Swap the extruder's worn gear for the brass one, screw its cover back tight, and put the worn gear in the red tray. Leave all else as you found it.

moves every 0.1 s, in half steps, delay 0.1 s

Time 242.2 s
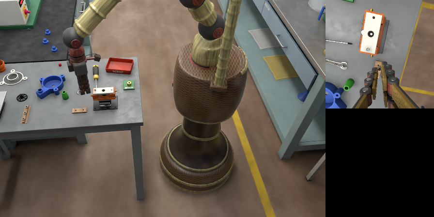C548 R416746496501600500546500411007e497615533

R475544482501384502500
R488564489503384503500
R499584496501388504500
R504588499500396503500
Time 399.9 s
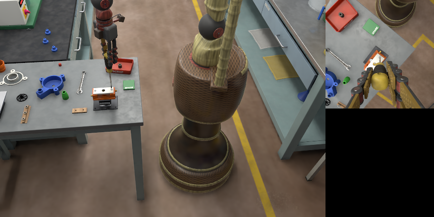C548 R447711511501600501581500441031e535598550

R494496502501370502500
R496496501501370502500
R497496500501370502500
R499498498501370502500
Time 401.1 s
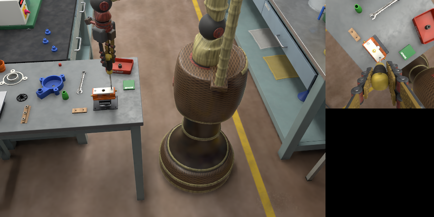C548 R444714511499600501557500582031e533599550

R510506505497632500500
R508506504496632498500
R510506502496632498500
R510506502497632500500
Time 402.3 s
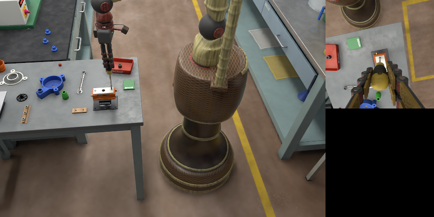C548 R447714509501600501486501401031e534599549

R500506497497632500500
R499506498497632500500
R500506500496632501500
R498506501496632501500
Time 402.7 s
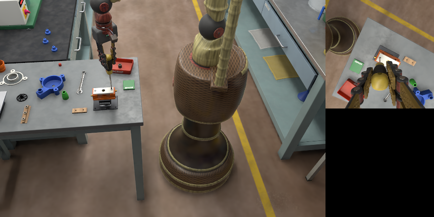C548 R446714508501600500414501449031e533599549

R497506503497630500500
R497506503496614498500
R498506504497590500500
R503506503497552500500
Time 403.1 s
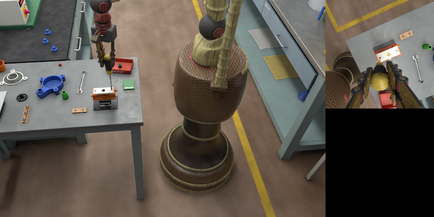C548 R445714508500600499405500531031e532599549

R504506502498522501500
hold
Re497520500
hold
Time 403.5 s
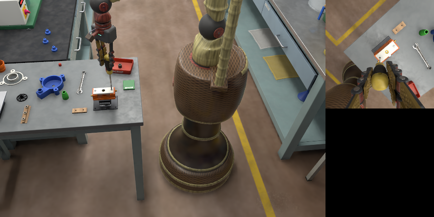C548 R445714508499600500414500551031e533599549

hold
hold
R507494502498472501500
R508482501500438500500
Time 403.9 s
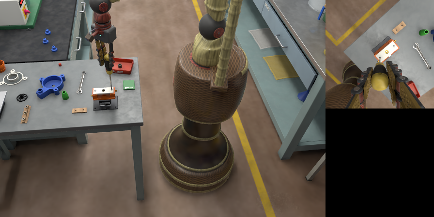C548 R445714508500600500414500551031e533600549

R510480502500402500500
R510486502500384500500
R510494505501372502500
R510496505503370500500
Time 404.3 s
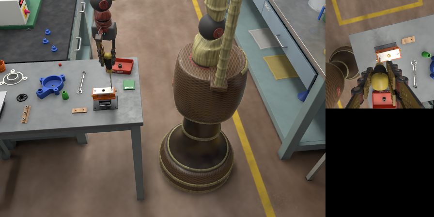C548 R446712508500600499400500495031e534599550

R508496506503370500500
R508496506503370500500
R506496508501370502500
R505496509501370502500
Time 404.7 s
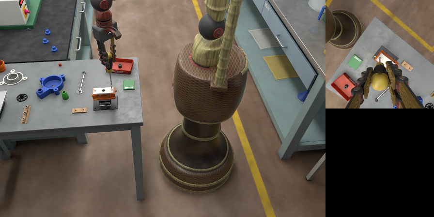C548 R447712509501600500441501419031e535599550

R503496510503370500500
R502496509504370502500
R501496507503370500500
R500496506501370502500
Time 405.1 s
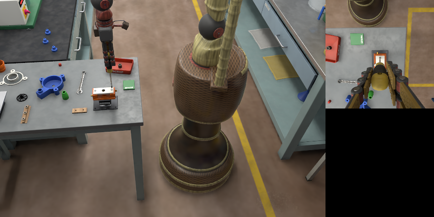C548 R447712510501600501527501404031e535599550

R498496507501370502500
R497496505501370502500
R495496504503370500500
R494496502503370503500
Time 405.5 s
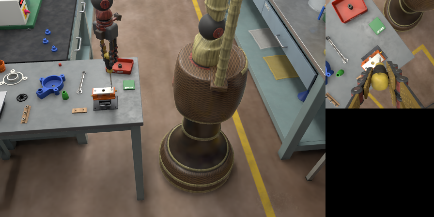C548 R447712511501600501592500461031e535599551

R496498501503370503500
R497496500501370502500
R499498498503370500500
R499504498503372500500
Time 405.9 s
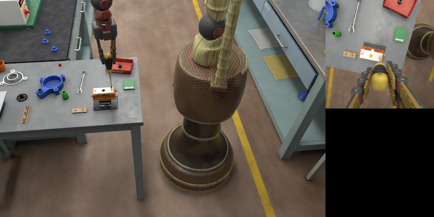C548 R445712511499600501588500547031e535599550

R500512497501384502500
R500516497501408502500
R501512502500476500500
R504508505497548500500
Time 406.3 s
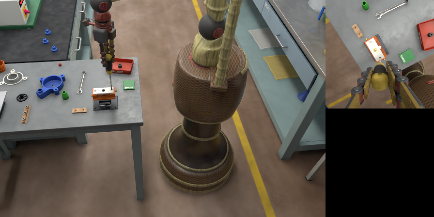C548 R444714510499600500528500596031e534599550

R505508506497598500500
R508508506497616500500
R507508505497622500500
R510508505497624500500
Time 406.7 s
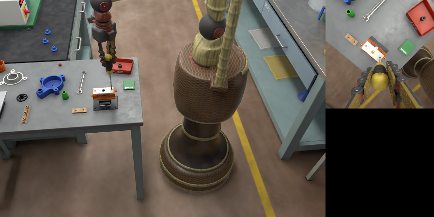C548 R445714511499600501571500571031e533599550

R508508504496624498500
R508508504497624500500
R510508502497624500500
R510508499497624500500
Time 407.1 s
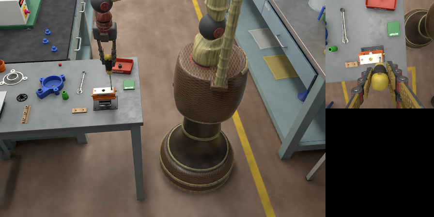C548 R446714511500600502600500495031e533599550

R510508499497626500500
R507508499497626500500
R507508499497624500500
R506508498497624500500
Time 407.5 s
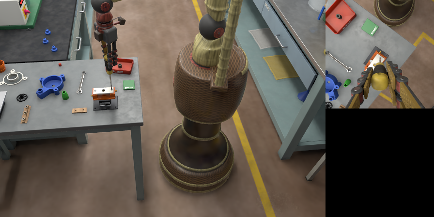C548 R447714511501600502563501422031e534599550

R506508498497624500500
R505508496497624500500
R503508497497624500500
R502508496497622500500
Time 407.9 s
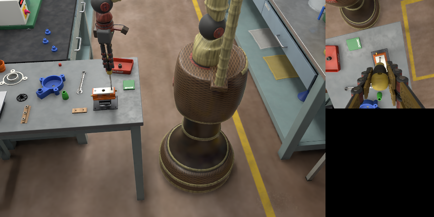C548 R447714509501600501484501401031e534599550

R502508499497606500500
R502508499497584500500
R503508503497552500500
hold
